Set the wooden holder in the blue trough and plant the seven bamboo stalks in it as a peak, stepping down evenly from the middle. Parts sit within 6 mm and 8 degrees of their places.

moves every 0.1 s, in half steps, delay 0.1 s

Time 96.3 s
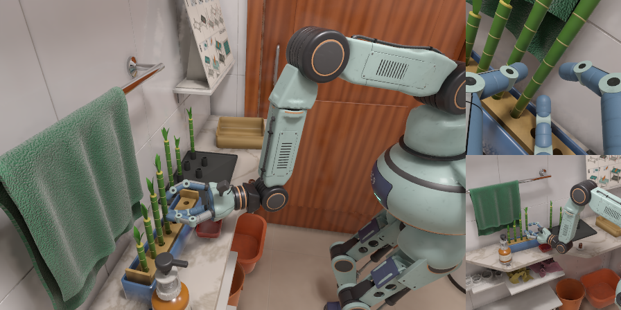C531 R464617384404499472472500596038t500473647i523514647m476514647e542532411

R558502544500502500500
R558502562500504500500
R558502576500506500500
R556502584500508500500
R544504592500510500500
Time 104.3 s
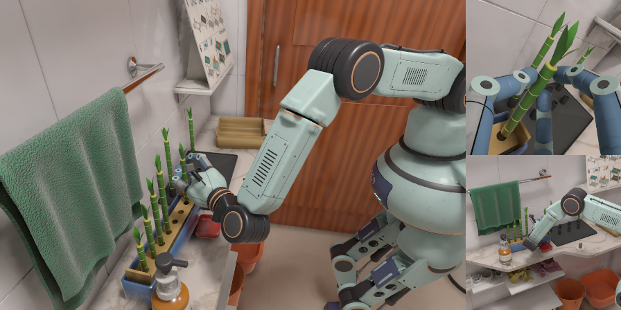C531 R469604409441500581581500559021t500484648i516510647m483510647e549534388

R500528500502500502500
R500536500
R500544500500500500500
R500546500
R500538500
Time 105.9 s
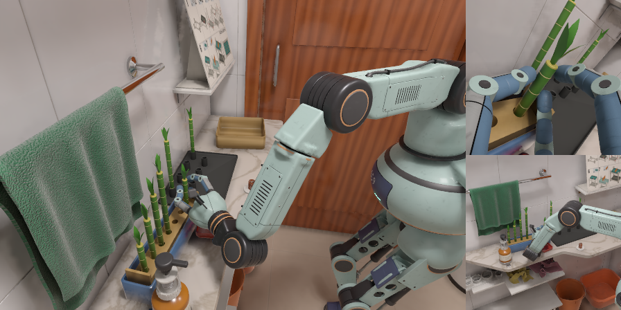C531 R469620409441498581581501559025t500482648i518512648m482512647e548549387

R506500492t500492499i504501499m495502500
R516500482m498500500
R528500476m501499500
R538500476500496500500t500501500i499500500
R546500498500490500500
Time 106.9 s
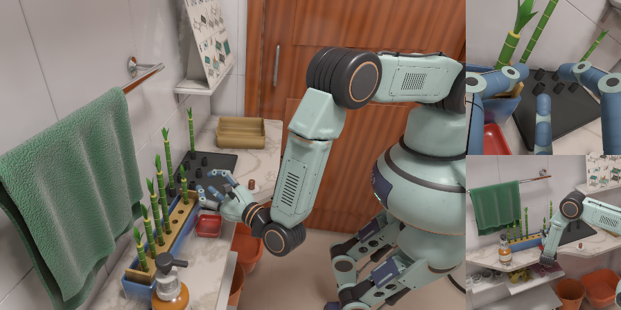C531 R483620413426499567567500574036t500474647i522513646m477513647e549538387

R488496548500464500500
R484496546500462498500
R480496544502462498500
R476496544502464500500
R470496544500462500500
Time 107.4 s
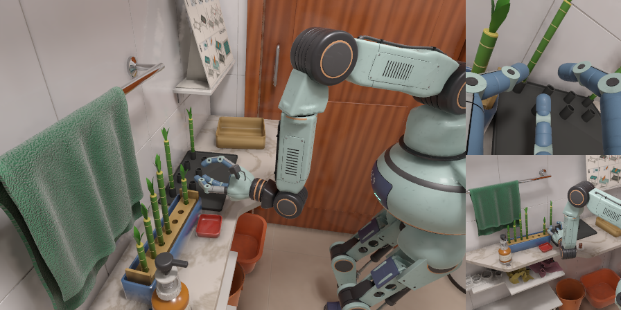C531 R478619425406500535535500594036t500474647i522513646m477513647e542532409

R464494544500464500500
R462496542500468500500
R464496534500474500500
R472498522500482500500
R480498514500490500500
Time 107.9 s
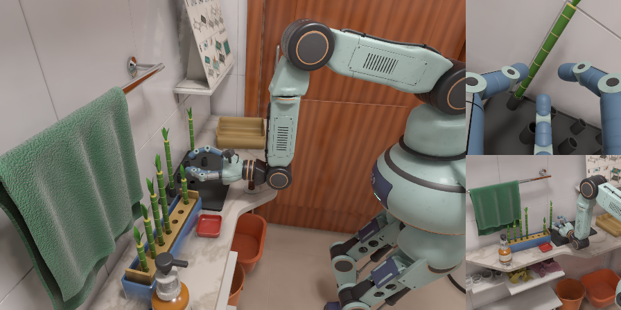C531 R469618434401500510510500599036t500474647i522513646m477513647e540531429

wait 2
R500500500
hold
R496500500
R486500500502500500500
R472500502502500498500
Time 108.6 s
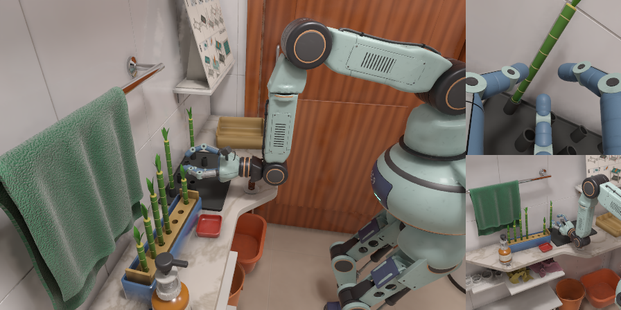C531 R467618435400500509509500600036t500474647i522513646m477513647e540531431

R464498504
R460498504
R462500502
R466500502
R474500502
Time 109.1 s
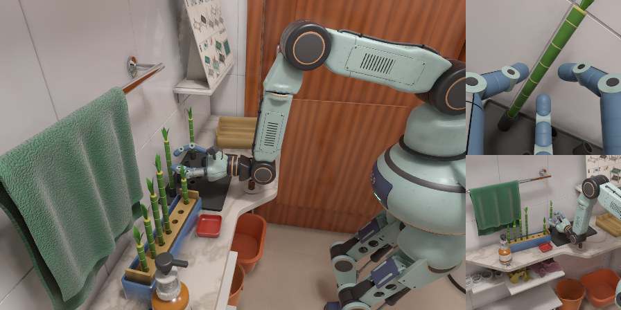C531 R458618435400501509509499600036t500474647i522513646m477513647e540532431

R484500502
R494500500
hold
hold
Rt500502501i498499501m502499501
hold
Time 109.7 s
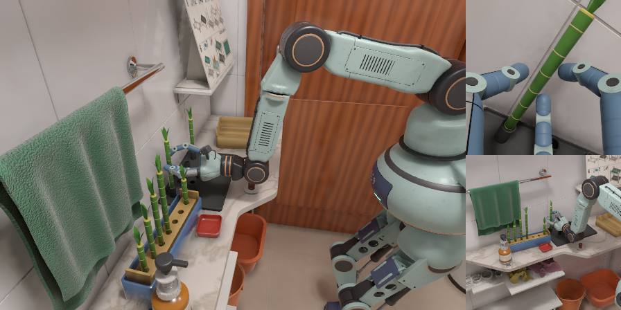C531 R454618435400501509509499600036t500474647i522513647m477513647e539533431

Rt500502501
Rt500502501i498498500m503498500
Rt500502500i497498499m503498499
Rt500503500m503498499
Rt500504499i497498499m503498499
hold
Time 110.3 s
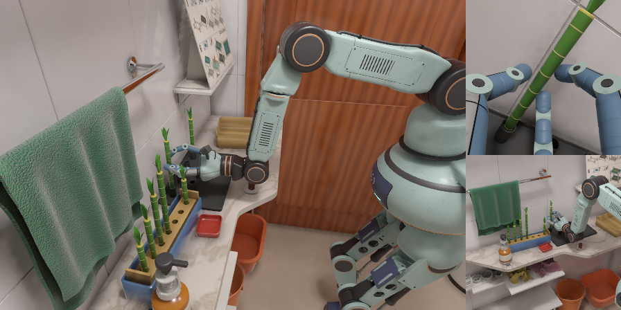C531 R454618435400501509509499600028t500478648i519511647m481511647e539533431

Rt500504500
Rt500503500
Rt500504500
Rt500505499
R500496500t500506498i499499500
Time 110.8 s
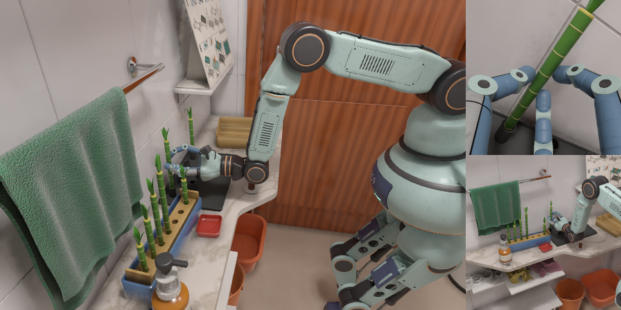C531 R454618435400501509509499600022t500482648i517510646m483510647e539533431

R500482500t500507497i499498500m501499500
R500464500t500507497m501498500
R500448500t500507497i499496500m501496499
R502436500t500507497
R502432500
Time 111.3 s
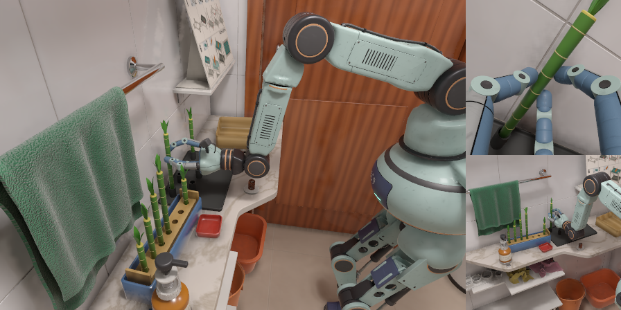C531 R454611435400501509509499600021t500485647i517511647m483511647e541526431

R504432498
R516440494
R536452490500498500500
R560474482
R578490472500496500500
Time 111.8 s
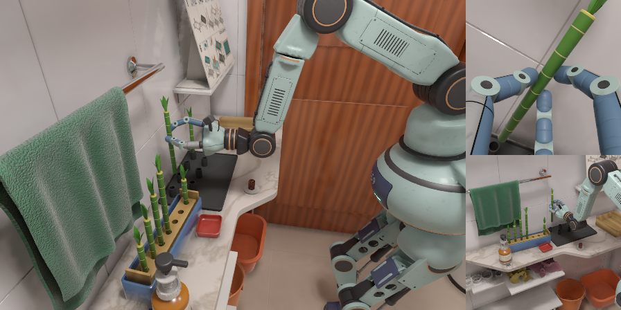C531 R458594434400501508508499600021t500485647i517511648m483511647e548510431

R584498456502492502500
R582500444502488502500
R574502432500484500500
R566502424500480500500
R546504418500480502500
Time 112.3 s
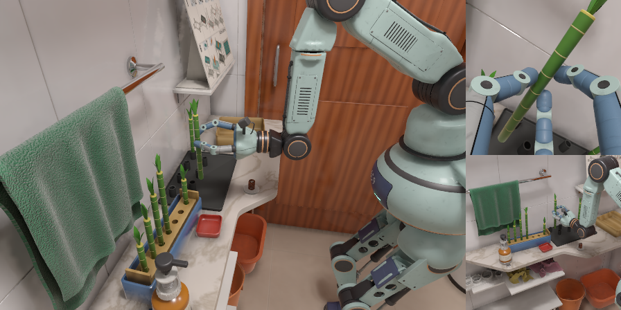C531 R480593422400501499499499600021t500485647i517511648m483511647e551505425

R522508418500480502500
R488516422500482502500
R458520432500486500500
R432522446500490500500
R422522460
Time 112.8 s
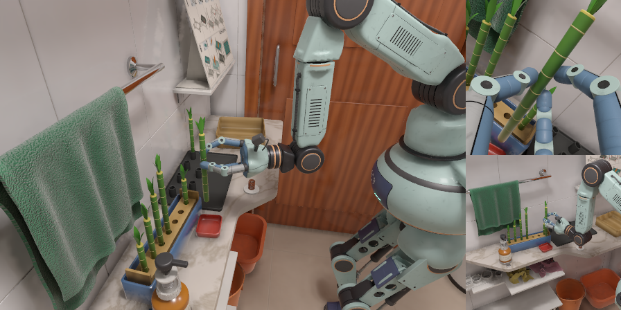C531 R482596401401500483483499599021t500485647i517511648m483511647e550508416

R430518474500496500500
R446514482
R466508490
R480504494
hold
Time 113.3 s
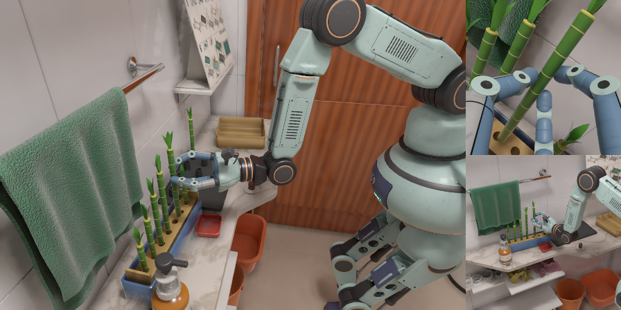C531 R466600393402500480480499598021t500485647i517511648m483511647e547515414

R498500500
hold
hold
R500506500500500502500
R498510498498500504500
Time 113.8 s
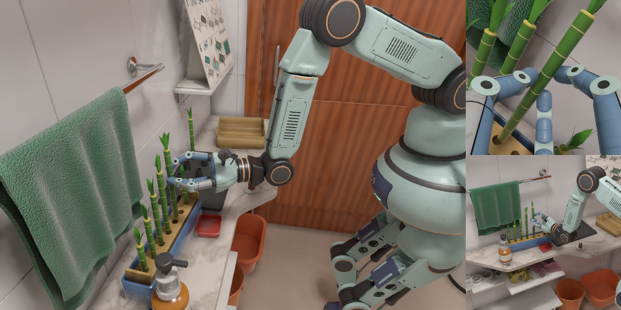C531 R465600393402500480480499598021t500485647i517511648m483511647e547516414

R498514498
R498518498498500502500
R500526498
R500534500
R500542500
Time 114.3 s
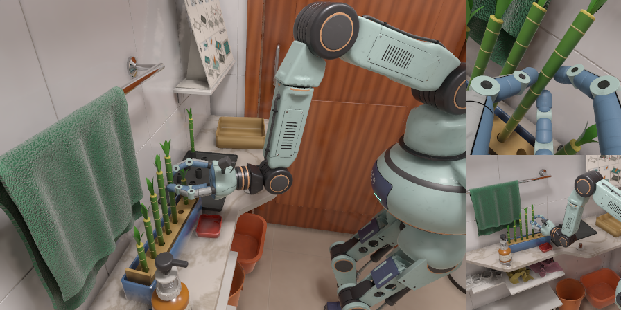C531 R465606392402498480480500598021t500485647i517511648m483511647e545521413

R500548500
R500542500
R500532500
R500520500
R500514500
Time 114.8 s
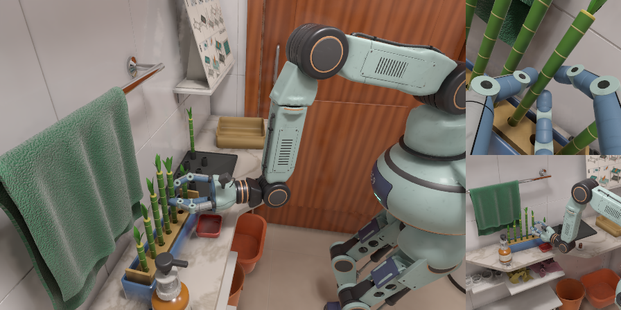C531 R464616392402498480480500598021t500485647i517511648m483511647e542531412

R500508502
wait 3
Rt500503499i499498500m500498500
Rt500501500i499500500m499500500
Rt500498500i502501500m498501500
Rt500496500i504502500m496502500
Rt500488499i508504499m491504500
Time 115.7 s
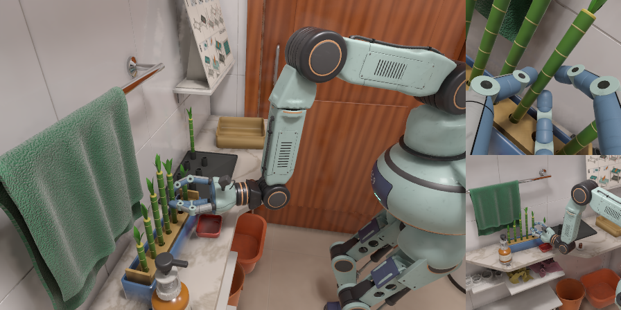C531 R464617393402497480480500598023t500484648i517512648m483512647e541533412

R502500500i506502499m493503500
R512500502t500494499i502500499m498500500
R522500506
R538500512t500501500
R554502520500502500500
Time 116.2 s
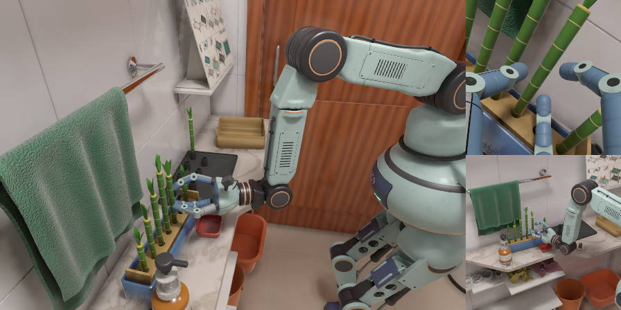C531 R468617394402498480480500598038t500473646i523514647m477514647e541532413

R564502536500504500500
R566502556500508500500
R556500574500512500500
R542500590500514500500
R522502600500516500500
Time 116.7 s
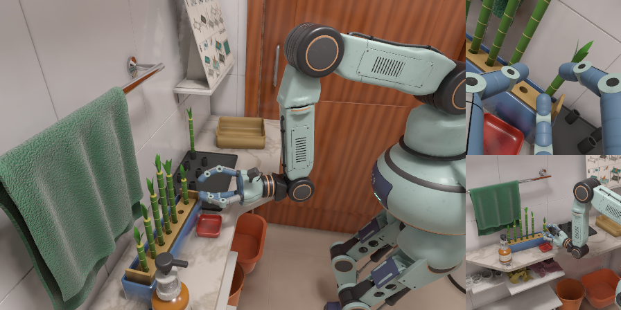C531 R483618406401499486486500599037t500474647i523514647m478513647e541531417

R506502604500518500500
R494500604500520500500
R488498604500520500500
R484498602500520500500
R484500604500520500500
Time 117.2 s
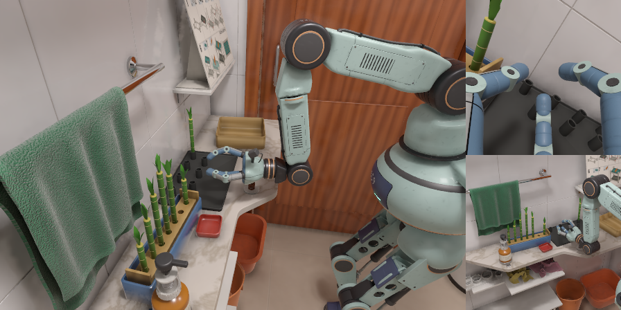C531 R484618434400499502502500600037t500474647i523514647m478513647e540531434

R484500606500520500500
R484500606500520498500
R484498602500518498500
R484500602500518498500
R486500598500518498500
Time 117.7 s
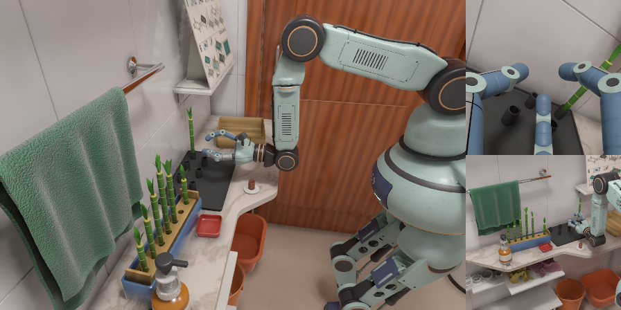C531 R479618465402499521521500598037t500474647i523514647m478513647e543531452

R486500590500518500500
R490498572500514500500
R492500550500510498500
R494498532500506498500
R498500518500504500500
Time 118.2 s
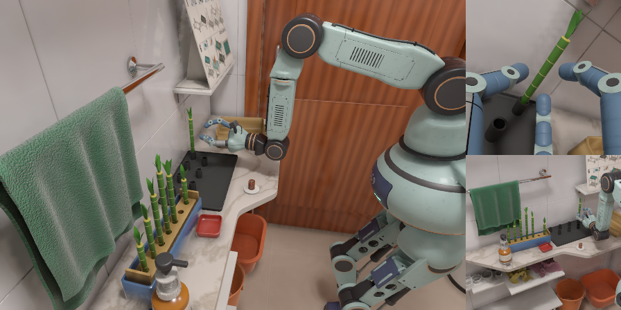C531 R476618484405500532532499595037t500474647i523514647m478513647e544531459

R500500508
hold
hold
hold
R486500504
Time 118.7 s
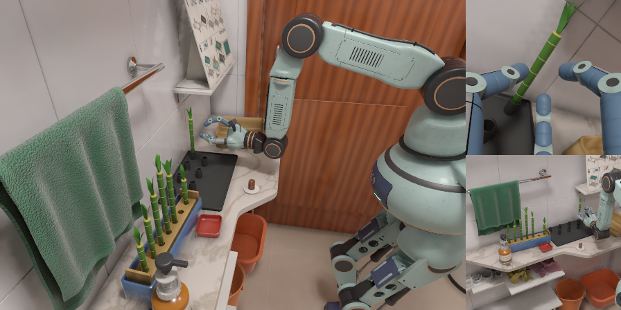C531 R475618487406500534534499594037t500474647i523514647m478513647e545531460

R474500510498502498500
R466500514
R464498514
R466500514
R468500510
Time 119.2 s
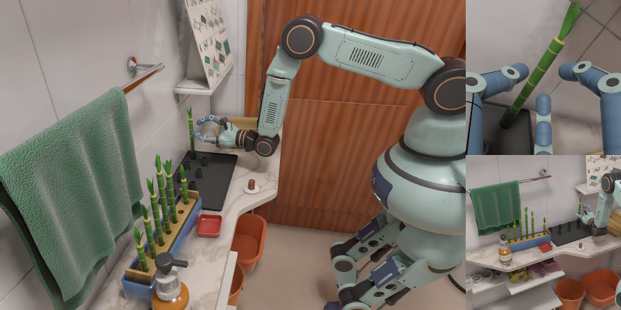C531 R468618489406501535535500594037t500474647i523514647m478513647e544532460

R476500508
R486500504
hold
hold
R500500500
hold
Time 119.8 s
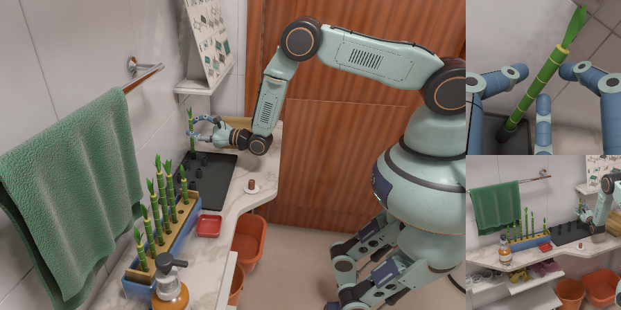C531 R463618491406501535535500594037t500474647i523514647m478513647e544533460

Rt500502501i499499501m502499501
hold
Rt500502501i498498500m502499500
Rt500502500i497498499m503498499
Rt500502500m503498499
Rt500502501i497498500
Rt500502501m503498500
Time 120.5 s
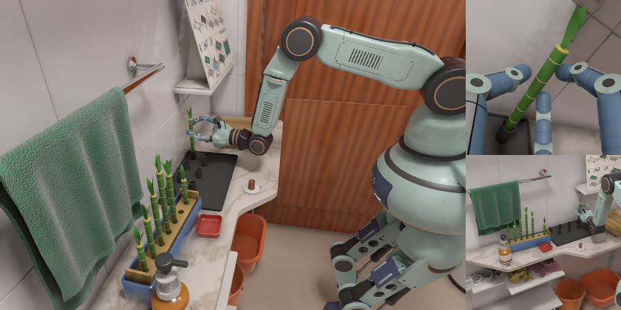C531 R463618491406501535535500594029t500478648i520511647m481511647e544533460

Rt500503500i498499500
Rt500505499i498499499
Rt500505499
Rt500505499
Rt500505498m500500499
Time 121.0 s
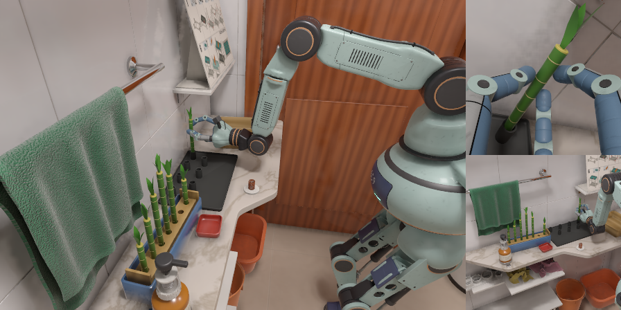C531 R463618491406501535535500594022t500482648i517510647m483510647e544533460

Rt500506498i499498500m499500499
R500498500t500506497m498499499
R500486500t500506498i499497500m499497499
R500474500i499496500
R500466500m500496500
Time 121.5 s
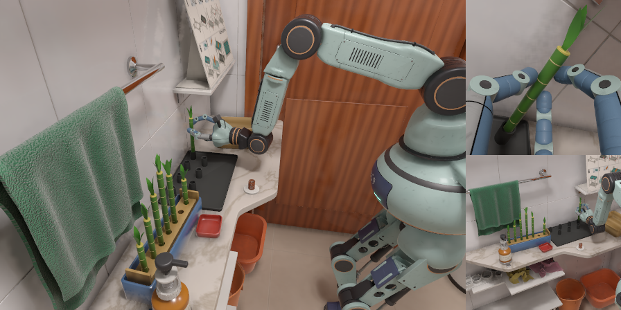C531 R463616491406501535535500594022t500485647i517511647m482511646e544532460

R500466500
R500466500
R502470500
R506480492
R512492482
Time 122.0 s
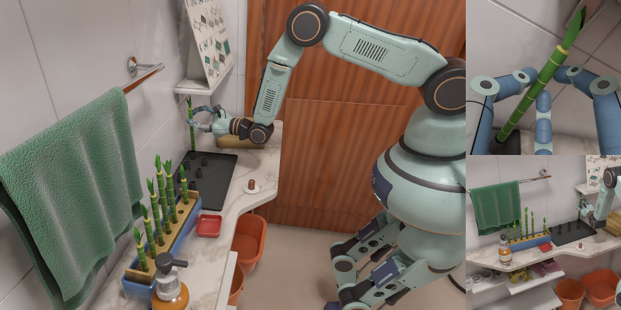C531 R464607491406501535535500594021t500484647i517511648m482510647e547524459

R520496468
R530500458
R534502452
R532500450
R532498446
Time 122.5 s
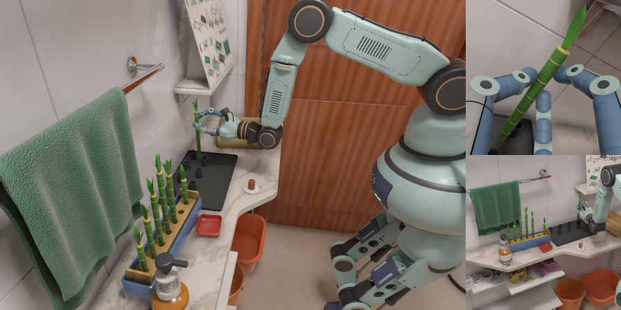C531 R471607481406501535535500594021t500484647i517511648m482510647e546520454

R530498444
R522494430
R516486414
R514482402
R516480398
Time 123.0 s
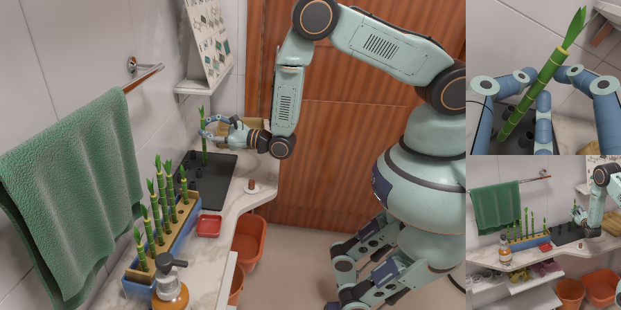C531 R477604462406501534534500594021t500484647i517511648m482510647e545517442

R516482398500498500500
R514482400
R514482398
R514480396
R514480396502498502500
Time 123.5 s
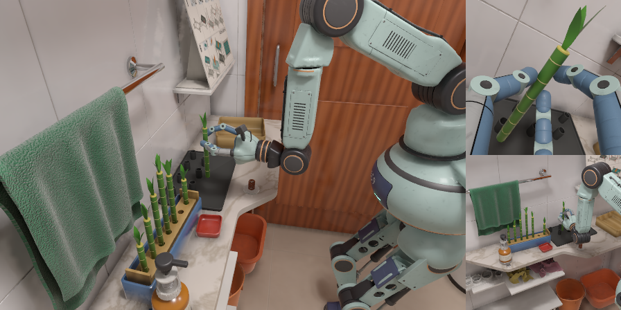C531 R482599434406501534534499594021t500484647i517511648m482510647e548512420

R512482396
R500486398
R486492402
R462504422
R442514444500498500500
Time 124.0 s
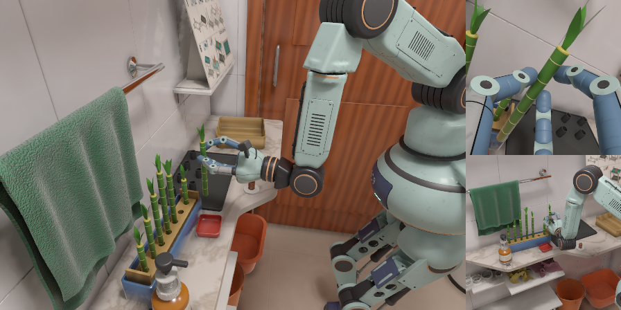C531 R482596407406500533533499594021t500484647i517511648m482510647e554510400

R436520468
R442520486
R460514496
R478508500
R490502502
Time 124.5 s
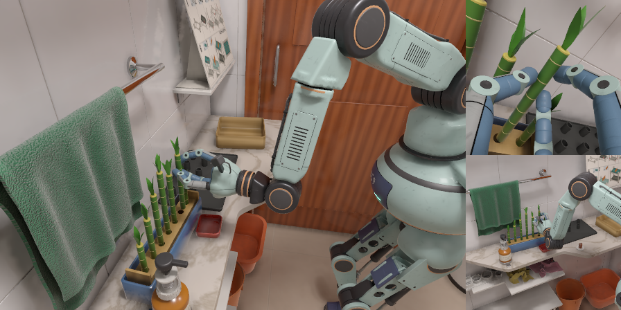C531 R468600401405500533533499595021t500484647i517511648m482510647e551517397

hold
R500500500
hold
R500502500
R500506500500500502500
R500510502502500504500
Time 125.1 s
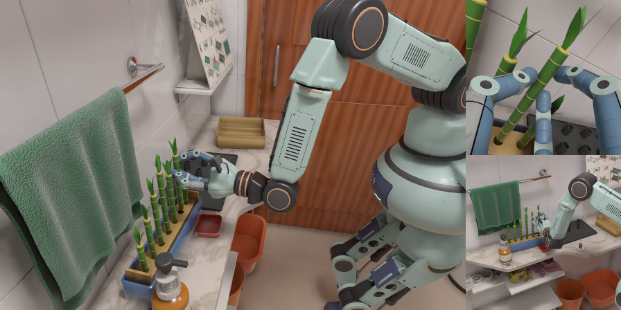C531 R467601401405500532532499595021t500484647i517511648m482510647e551518398

R500516500
R500520500
R500528500
R500536500
R500544500
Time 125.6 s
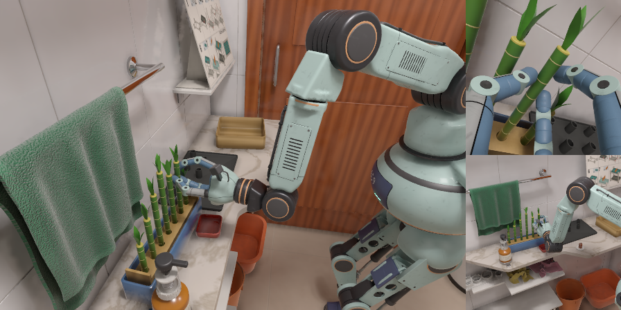C531 R467606401405498532532498595021t500484647i517511648m482510647e549523397

R500544500
R500536500
R500526500
R500518500
R502514500
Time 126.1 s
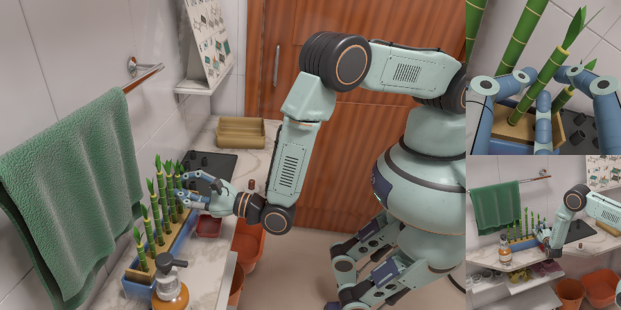C531 R467616401405498532532498595021t500484647i517511648m482510647e546532396

R500506500
hold
R500502500
hold
Rt500502499i499497499m501499500
Rt500501500i500499500m500499500
R500502500t500499500i501501500m499500500
Rt500497500i503502500m496501500
Rt500496500i504502500m495502500
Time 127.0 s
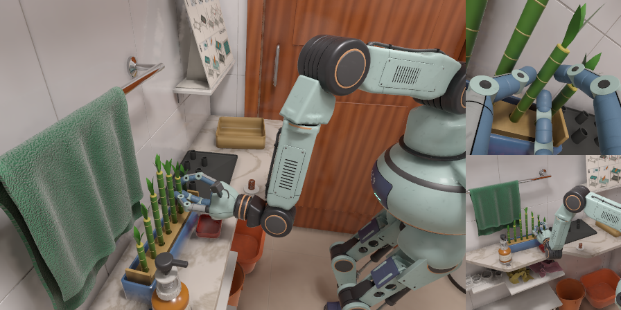C531 R467617401405498532532499595023t500483648i518511648m483511647e546534395

hold
Rt500497500i500500499m499500500
Rt500499499i498499499m503499500
Ri498498499
hold
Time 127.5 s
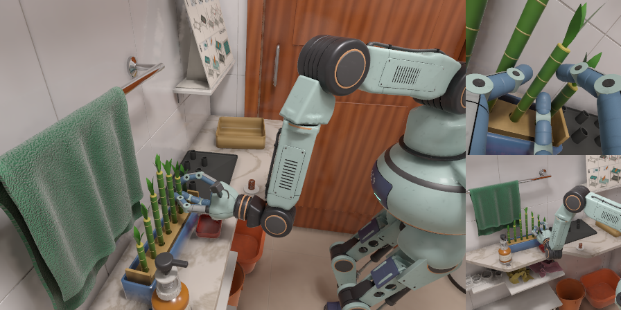C531 R467617401405498532532498595028t500479647i519512647m481511647e546534395

hold
Ri499499500m500499500
R502500500
R510500498
R522500492
R538498482
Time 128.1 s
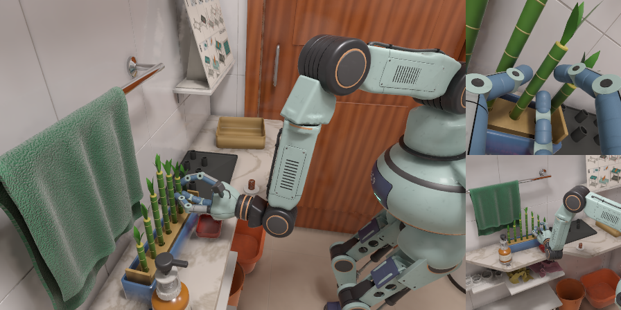C531 R469617401405498532532498595027t500479647i518511647m482510647e546534395

R552494472
R556484456
R552474444
R544472444
R534476454
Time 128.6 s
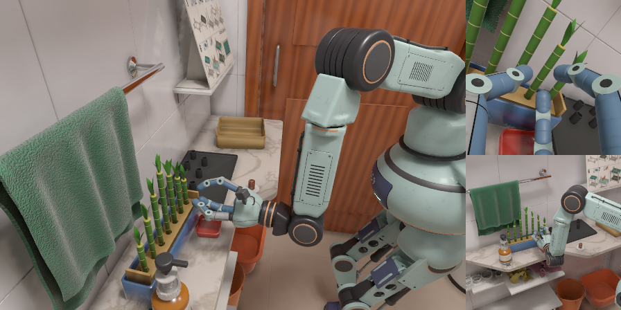C531 R482613390405498532532498595027t500479647i518510647m481510647e552529386

R522486470
R512492484
R504496492
hold
R500500500
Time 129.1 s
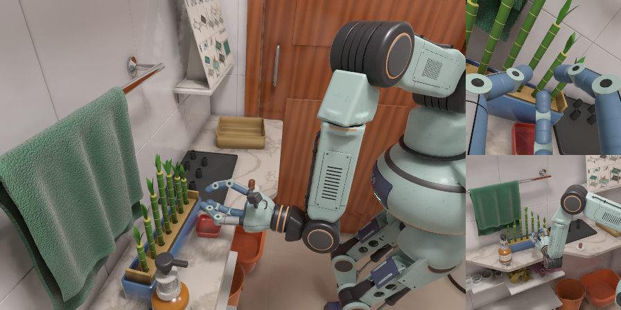C531 R487610384405498532532498595027t500479647i518510647m482510647e556526381

hold
hold
hold
hold
hold
